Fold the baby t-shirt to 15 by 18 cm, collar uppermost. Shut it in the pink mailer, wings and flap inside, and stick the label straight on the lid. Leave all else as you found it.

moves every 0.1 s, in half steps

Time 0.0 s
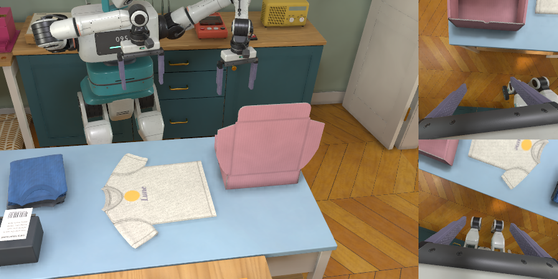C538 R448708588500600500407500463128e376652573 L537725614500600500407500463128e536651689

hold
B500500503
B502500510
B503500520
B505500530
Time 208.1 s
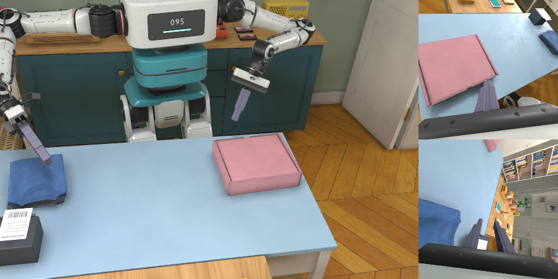C538 R389715485563550440519416450035e337656595 L534724563467583456406468510000e602675652

R412524455501522493500
R415530454501516493500
R419536456501510496500
R434540460
R450538466
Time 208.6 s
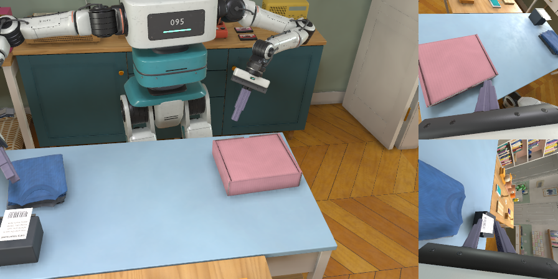C538 R367724473558547434508416447035e339658584 L534724563467584456406468510000e602675652

R466532475499502502500
R479524481
R489514491
hold
hold
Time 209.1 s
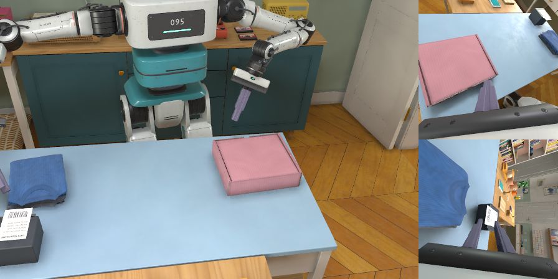C538 R361729469558547433509415448035e342656574 L534724563467584456406468510000e602675652

hold
R513512485496500499500
R526524470490500499500
R532530461489500498500
R530530463490500499500
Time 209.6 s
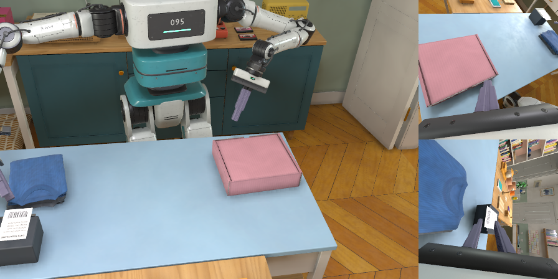C538 R366733464558543431508412453035e346655564 L534725563467584456406468510000e602675652

R530526463493500499500e530522457
R529518467e521524470
R521512473e515516483
R514506481
R508506491
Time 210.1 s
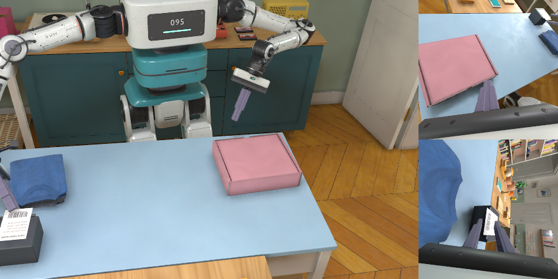C538 R372738456559540430507411455035e352660556 L534725563467584456406468510000e602676652

R504502493
hold
hold
hold
R500498500500500500496
R500496500
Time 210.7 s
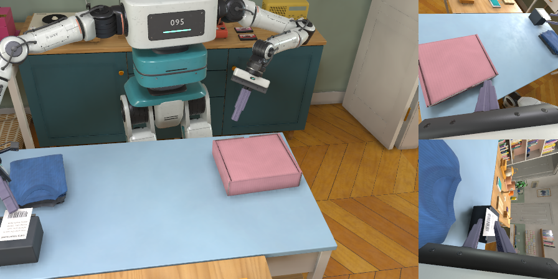C538 R373738455558540429507411455035e353661555 L534724563467584456406468510000e602676652

Re494500510
hold
hold
R500498500500500500496
hold
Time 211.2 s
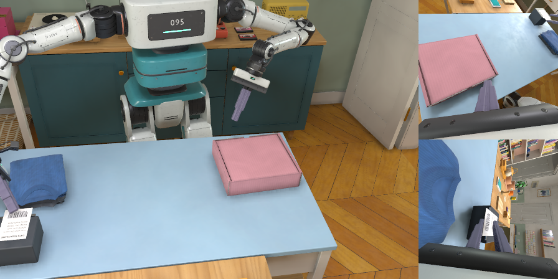C538 R373738455558540429507411455027e352660556 L534724563467584456406468510000e602676652

R500500500500500500496
hold
R500500500500500500496
hold
R500500500500500500496
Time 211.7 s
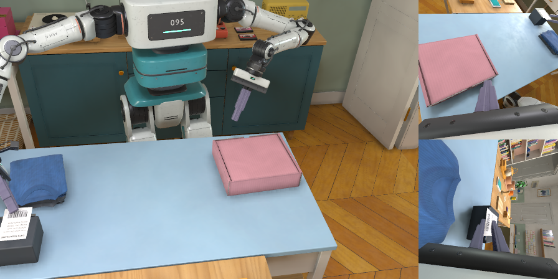C538 R373738455558540429507411455019e352660556 L534724563467584456406468510000e602676652

hold
R500500500500500500497
hold
hold
R500500500500500500497
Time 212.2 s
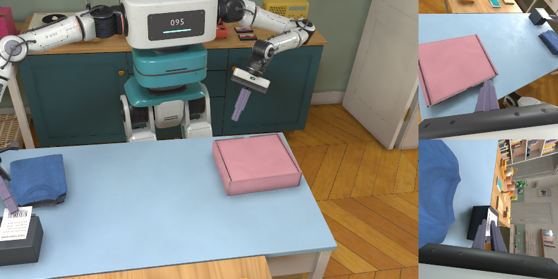C538 R373738455558540429507411455012e352660556 L534724563467584456406468510000e602676652

hold
R500500500500500500497
hold
hold
hold
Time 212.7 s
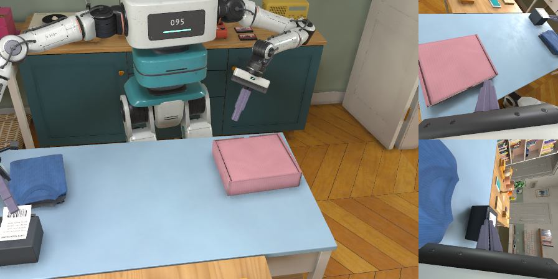C538 R373737455558539429507410456001e352660556 L534724563467583456406468510000e602676652

hold
hold
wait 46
R500504503
R500498503
R500494503e491500513
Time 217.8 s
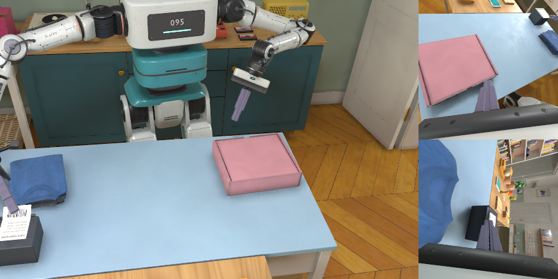C538 R373736455558540429507411456000e352660556 L534724563467584456406468510000e602676652

R499488502
R500488500
R501486498
hold
R498498499
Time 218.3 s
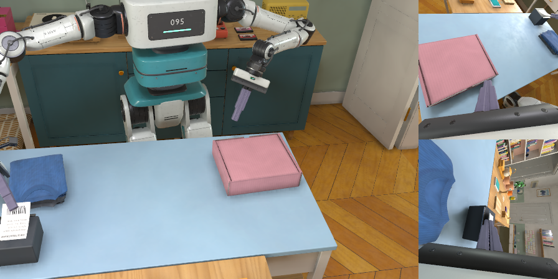C538 R373734455558540429507411455000e350659559 L534724563467584456406468510000e602675652

hold
R500500500
R500498500
R501490498
R501482496
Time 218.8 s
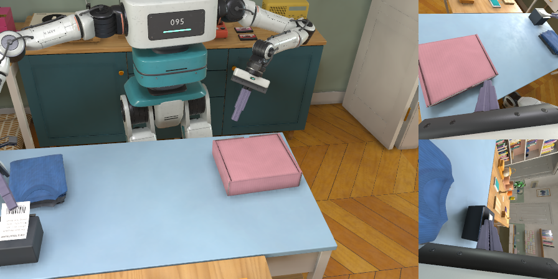C538 R373732454558540429507411455000e350659559 L534724563467584456406468510000e602675652

R500474494e491498516
R500468494e488496519
R500466497e488488519
R501460498
R499460504
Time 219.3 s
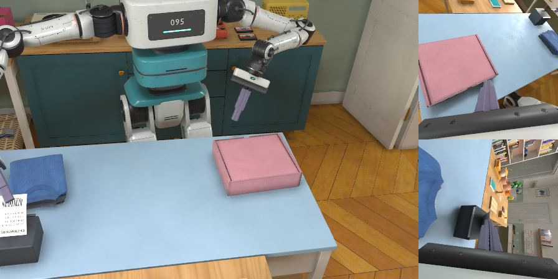C538 R373723453558540429508411455000e347657563 L534724563467584456406468510000e602676652

R499460507
R501466511
R501472511
R500484506
R502494501
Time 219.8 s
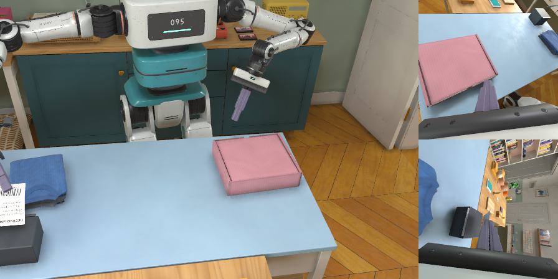C538 R373716456558540429507411455000e344655570 L534724563467583456406468510000e602676652

hold
hold
R513498509
R527498518
R540494527
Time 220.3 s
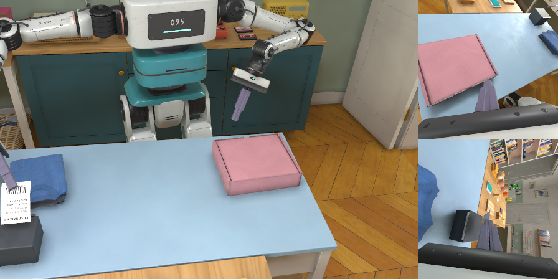C538 R377715458558540429507411455000e343655572 L534724563467584456406468510000e602676652

R552492535
R569492542 L507496498503500500500
R582492549500498500500 L514492496504498498506
R590492552 L522488493505496497500
R591494551 L528484490510496495508
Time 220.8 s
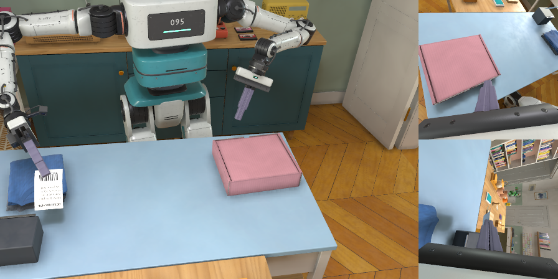C538 R398713471558540429508411455000e339654582 L537722562469586458405469507000e602675650

R591496548 L537482485511496494500
R592496547501496498500 L544482480512494492509
R594496548 L547484477512492492500
R592498547 L545486476514492493503
R592498547500498500500 L545488473514494493500
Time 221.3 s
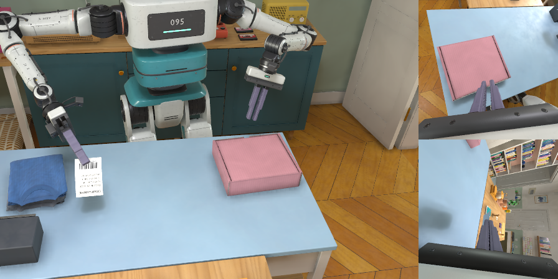C538 R423712483559540430508411455000e339654583 L549718556477592468403475498011e602677641

R594498545 L545490470514494491503
R594498545 L543492469514494491500
R592498544 L542496468512494492503
R592500544500498500500 L543498466512492492500
R592502544 L542500465514492491500
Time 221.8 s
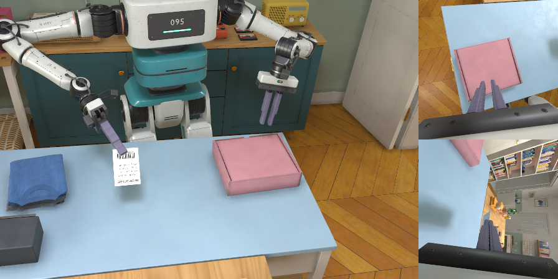C538 R449712496560540431509411455000e343655570 L561716547486597479402483489017e600679626

R593502542 L540502463514494491500
R593502542500498500500 L537506464512494492505
R593502542 L536508462512494492500
R593502542 L532510461512494492503e485486450
R595504541500498500500 L529516459512492492500e487474448
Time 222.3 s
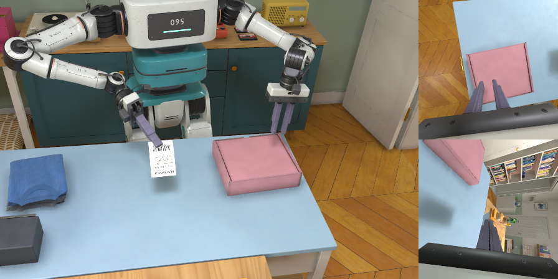C538 R475712507561540432509411456000e362657544 L570718536494599491402492482025e596677612

R595504541 L526520459512492492500e485472450
R595504541 L520520465511494494500e483482456
R595506541 L514518472508496494503
R595506541 L506516481505496494500
R595506541500498500500 L502512486504498495500
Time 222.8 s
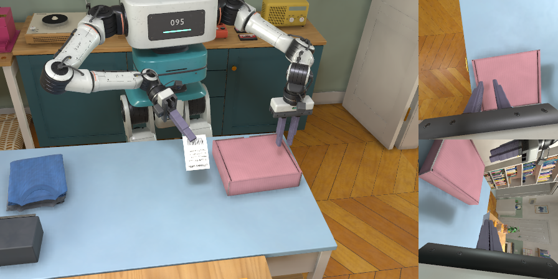C538 R501714518561540432509411456000e394666527 L574723529499600500403499477028e591673601

R595506541
R593508539e613526496 L500502497
R595508541500498500500e611522504
R596510539e606522513
R595512538e599522521
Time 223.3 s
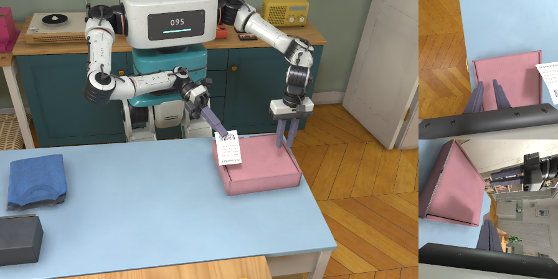C538 R527716528562541433510411456000e425674527 L574724528500600501403500477028e590673599

R593512537500498500500e591520527
R586514533e578518529
R574514528e566512528
R561512522
R548510518
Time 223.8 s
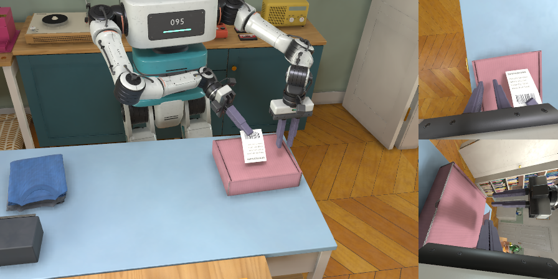C538 R547720536562541433510411456000e446678535 L574724528500600501403500477028e590673599

R536508513500498500500
R526506510
R514504505
hold
hold
hold
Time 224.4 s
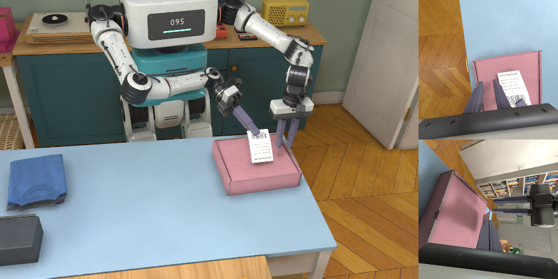C538 R552721538562541433511411456000e451679538 L574724528500600501403500477028e590673599

hold
R497508500500496500500 L494500500
R496516499500494500500 L490500499
R494520498 L484502497
R496522499 L477502496
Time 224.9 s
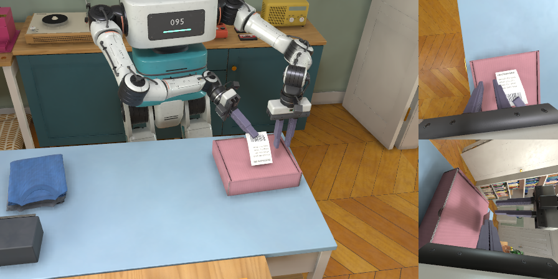C538 R551724537564541435512411456000e449680537 L572724528500600501403500477028e589673599

R497524503 L471504493
R498524509 L470508492
R497522513 L470512492
R497520513 L470514492
R498520511 L468518493
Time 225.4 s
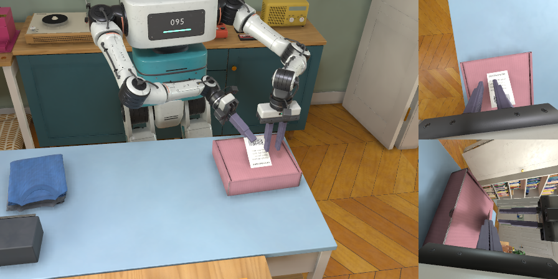C538 R551730540564541435512411456000e449684539 L563727526500600501403500477028e586675595

R498524511e505508507 L471524493
R498522509 L476526494
R499520504 L480526496
R499520504 L483526495
R499518504 L486526495
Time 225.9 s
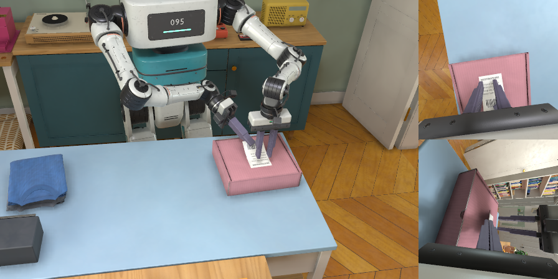C538 R550736542564541435512411456000e450687541 L557734524500600501403500477028e583679593

R500514503 L491522498
R500510500 L496516499
L498508499
L500502500
hold
hold
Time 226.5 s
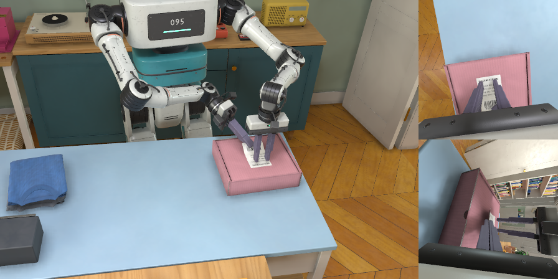C538 R550738542564541435512411456000e450688542 L556737524500600501403500477028e582680593

L500508500
L500516500
L500516500
L500512500
L500508500
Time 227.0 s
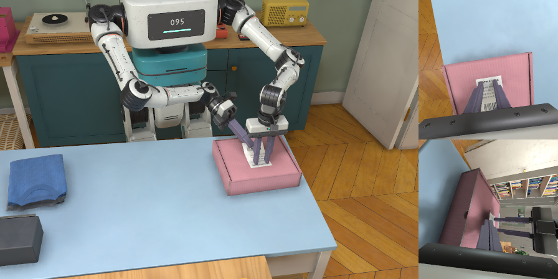C538 R550738542564541435512411456000e450688542 L557740524500600501403500477028e582682594

hold
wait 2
L500500500
L500504500
hold
L500504500
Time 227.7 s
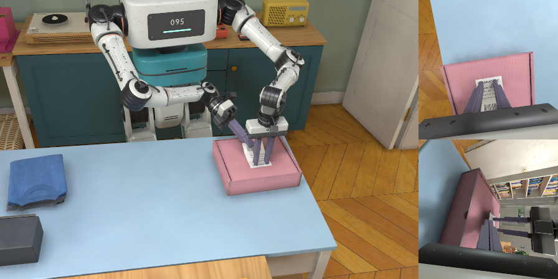C538 R550738542564541435512411456000e450688542 L557741524500600501403500477028e582682594

L500504500
L500506500
hold
hold
L500508500
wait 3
R500500500500500500513
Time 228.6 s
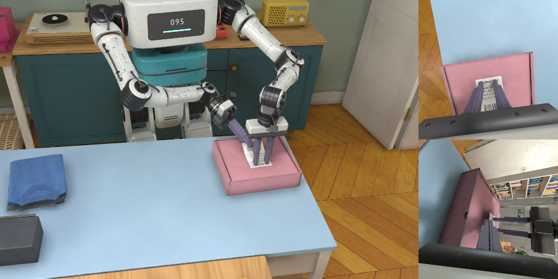C538 R550738542564540435512411456000e450688542 L557741524500600500403500477028e582682594

hold
hold
R500500500
hold
hold
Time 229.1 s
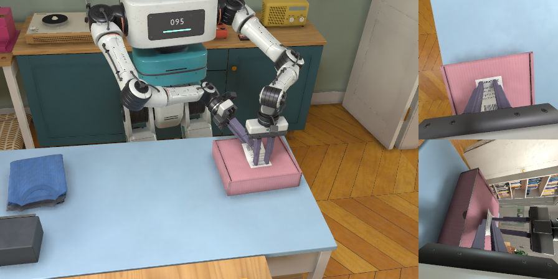C538 R550737542564540435511411457013e450688542 L557741524500600500403500477028e582682594

R500502500
R501498498
R501496498
R500496497
R497496500
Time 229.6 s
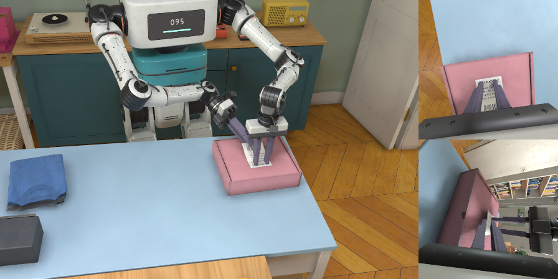C538 R550737542564540435512411456014e450688541 L557741524500600500403500477028e582682594

R492494506
R484492515
R479492521
R476492527e498500499
R472488532e498498499
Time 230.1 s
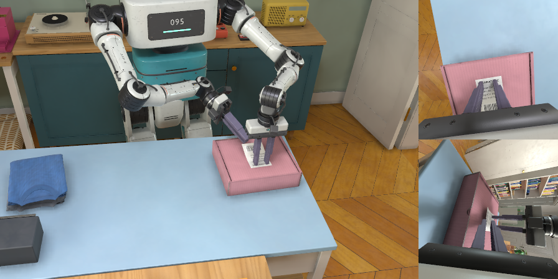C538 R545734547564540435512411456014e449688541 L557741524500600500403500477028e582682594

R462480528500496500517e485492487
R450474515500488500500
R442470502500482500535
R439470497500480500500
R436474494500480500540
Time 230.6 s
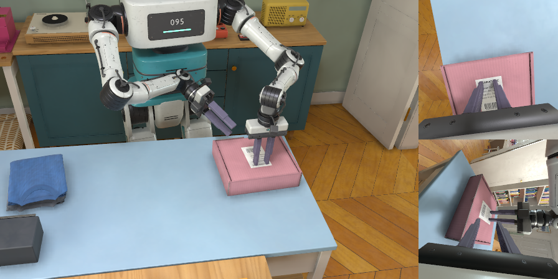C538 R530727550573540445518411458058e436682532 L557741524500600500403500477028e582682594

R437476490500480500519e417450461
R437478487500480500518e411444467
R435480486500480500500e404442476
R440482487500482500512
R450486488500484500500
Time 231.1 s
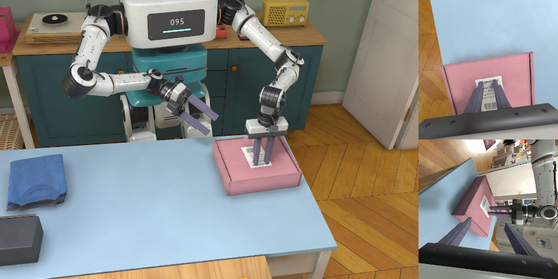C538 R513721547582540459525411462096e411668525 L557741524500600500403500477028e582682594

R461490490500488500506
R473494492500492500500e442482505
R483496495500494500500e461494508
Re478500504
hold
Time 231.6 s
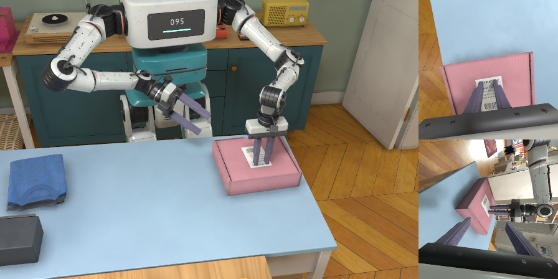C538 R507719546584540464527411464102e397663526 L557741524500600500403500477028e582682594

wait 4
R503502497
hold
hold
hold
R498500499 L500496500
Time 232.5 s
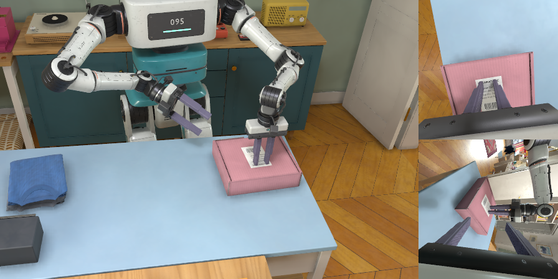C538 R507719546584540464527411464102e397663526 L557741524500600500403500477028e582682594

L499490502
L496486510
L493490523
L491498537
L489504543
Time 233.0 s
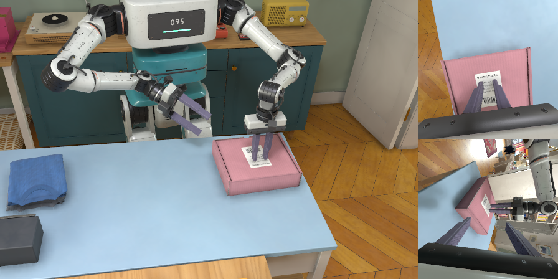C538 R507719546584540464527411464102e397663526 L555739529500600500403500477028e584682597

L492510533
L495510517
L498508506
hold
hold
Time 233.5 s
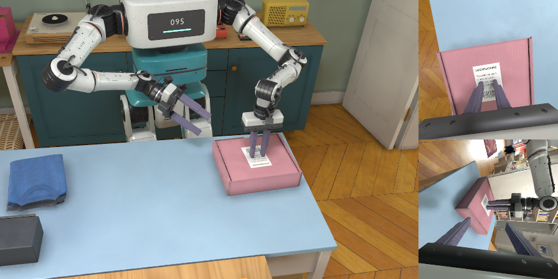C538 R507719546584540464527411464102e397663526 L554741533500600501403500477028e586684600

hold
L500502500
L500504500
L500508500
L500508500
L500510500
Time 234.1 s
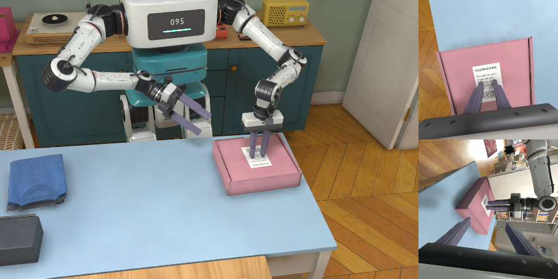C538 R507719546584540464527411464102e397663526 L554741533500600500403500477028e586684600

hold
hold
L500508500
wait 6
L501496498
L502490501
L498486511
L494490524
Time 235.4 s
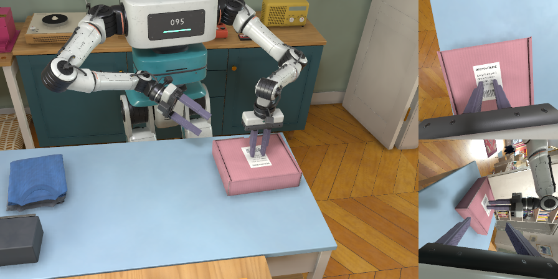C538 R507720546584540464527411464102e397663526 L554740534500600501403500477028e586684601

L491498535
L490504542
L492508533
L495510517
L498508506
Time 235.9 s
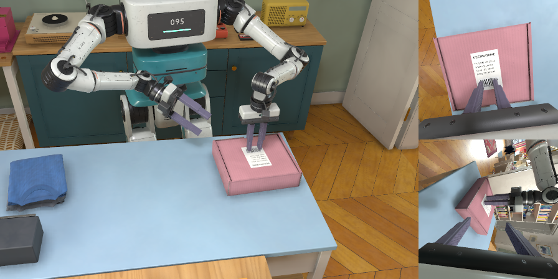C538 R507719546584540464527411464102e397663526 L552741543500600500403500477028e589685607

hold
hold
hold
L500504500
hold
L500504500
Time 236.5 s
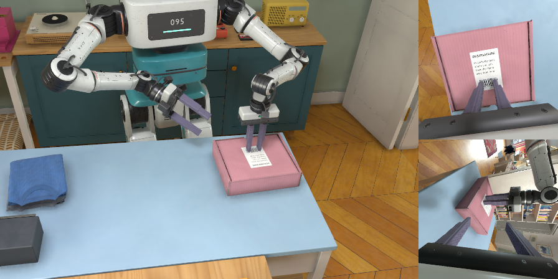C538 R507719546584540464527411464102e397663526 L552741543500600501403500477028e589686607

L501504498
L501506498
hold
L500508500
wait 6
R498498493500500500503 L501498498
R495496488500500500505 L501486498500500500511
R489492482 L501470498
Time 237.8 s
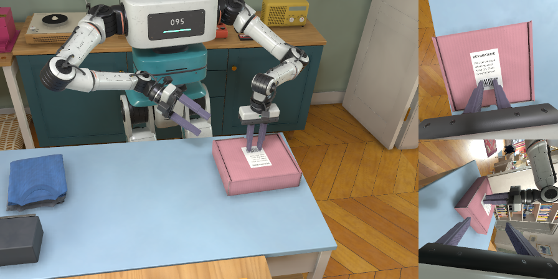C538 R507719544584540464527411464102e395662526 L552740543500600500403500477028e589685607

R484490478500500500510e465488509 L506456500500500500533
R481488470e454484513 L518440497e518452492
R479486463500500500506e450478515 L529426494502500501540e526424491
R476482460e443480522 L540424490502500501535e524430497
R475482459500500500505e439488527 L550430485500500500538e518440500
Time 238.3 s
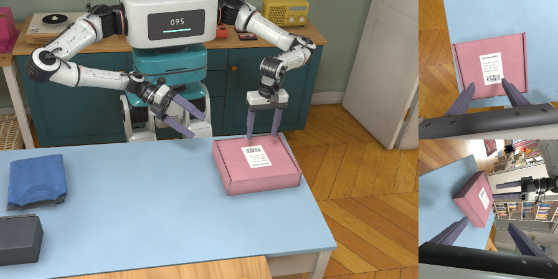C538 R501715536584540464527411464118e383658530 L558724541499600501403500477084e594672605

R476484458 L558438482e514448502
R476484460500500500503 L563444480500500500516e510454501
R481488467 L560456483e506466500
R486490474 L550466485500500500507e503478500
R489492479 L537478488e501484498
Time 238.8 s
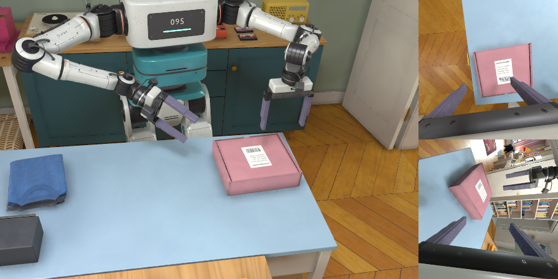C538 R496711526584540464527411464126e372653536 L573710537499600501403499477128e596661605

R491496486 L528486490e501484498
R495498493 L515492495e501486498
hold
R500500500
hold
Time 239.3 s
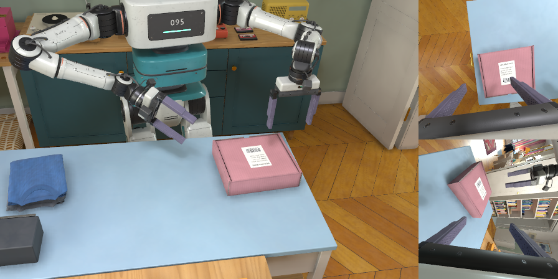C538 R494711525584540464527411464126e370652537 L577708535499600501403499477128e597659605

hold
hold
hold
hold
hold
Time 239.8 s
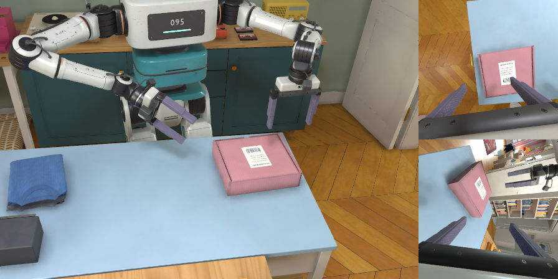C538 R494711524584540464527411464126e370652537 L577708535499600501403500477128e597659605

done
